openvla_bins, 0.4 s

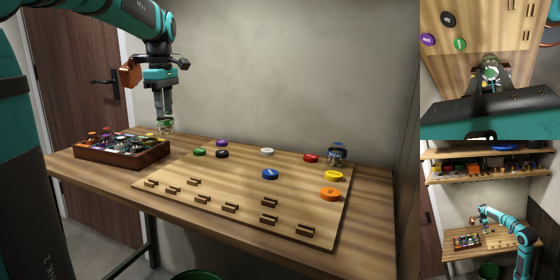R -130 -80 774, 3 95 31, -37 30 -88, 34. Camera 331, -2 -95 -31

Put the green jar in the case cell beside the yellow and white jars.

70 115 176 128 128 128 0
